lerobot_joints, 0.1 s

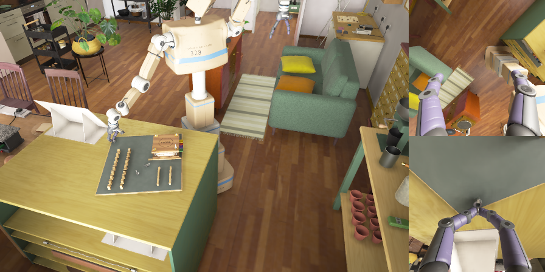R joints 9 34 50 37 14 -69 -13, 113 -728 31, -26 -17 -95, 56 -83 0, 0, tips 0 -7 146, 0 9 146. L joints 157 1 126 77 84 72 -57, 339 423 615, 0 0 -100, 0 -100 0, 126, tips 0 75 146, 0 -74 147. Torso joints 747. Base. Camera 1720 -840 1241, -69 35 -63, 46 89 -1
{"right_j1.pos": 9.4, "right_j2.pos": 33.9, "right_j3.pos": 49.9, "right_j4.pos": 37.2, "right_j5.pos": 13.7, "right_j6.pos": -69.1, "right_j7.pos": -13.3, "right_grip.pos": 0, "right_thumb_x.pos": 0.0, "right_thumb_y.pos": -6.7, "right_thumb_z.pos": 145.6, "right_index_x.pos": 0.0, "right_index_y.pos": 8.8, "right_index_z.pos": 146.5, "left_j1.pos": 156.8, "left_j2.pos": 1.4, "left_j3.pos": 126.5, "left_j4.pos": 76.5, "left_j5.pos": 84.3, "left_j6.pos": 72.3, "left_j7.pos": -57.4, "left_grip.pos": 100, "left_thumb_x.pos": 0.0, "left_thumb_y.pos": 74.5, "left_thumb_z.pos": 146.0, "left_index_x.pos": 0.0, "left_index_y.pos": -74.1, "left_index_z.pos": 146.5, "t1.pos": 747.2, "forward.pos": 0.0, "left.pos": 0.0, "turn_left.pos": 0.0}

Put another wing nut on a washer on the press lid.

{"right_j1.pos": 5.7, "right_j2.pos": 31.8, "right_j3.pos": 50.5, "right_j4.pos": 49.7, "right_j5.pos": 16.1, "right_j6.pos": -78.1, "right_j7.pos": -15.6, "right_grip.pos": 0, "right_thumb_x.pos": 0.0, "right_thumb_y.pos": 1.4, "right_thumb_z.pos": 141.6, "right_index_x.pos": 0.0, "right_index_y.pos": -3.8, "right_index_z.pos": 140.5, "left_j1.pos": 156.8, "left_j2.pos": 1.4, "left_j3.pos": 126.4, "left_j4.pos": 76.5, "left_j5.pos": 84.4, "left_j6.pos": 72.2, "left_j7.pos": -57.4, "left_grip.pos": 100, "left_thumb_x.pos": 0.0, "left_thumb_y.pos": 74.5, "left_thumb_z.pos": 146.0, "left_index_x.pos": 0.0, "left_index_y.pos": -74.1, "left_index_z.pos": 146.5, "t1.pos": 747.2, "forward.pos": -0.1, "left.pos": -0.1, "turn_left.pos": 0.0}
